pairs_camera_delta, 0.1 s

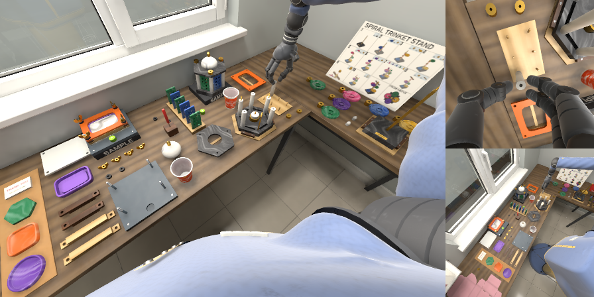R 279 -363 889, -6 58 81, -94 23 -23, 25, tips 0 -25 176, 15 23 178, -15 23 178. Base. Camera 649, 0 -56 -83

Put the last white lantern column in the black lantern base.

position x=+0 y=+8 z=+12 rotation rx=+0.1 ry=+0.0 rz=+0.0 grip=-1 thumb thumb_x=+0 thumb_y=+1 thumb_z=+0 index index_x=+0 index_y=+0 index_z=+0 middle middle_x=+0 middle_y=+0 middle_z=+0 | base forward=+0 left=+0 turn_left=+0.0
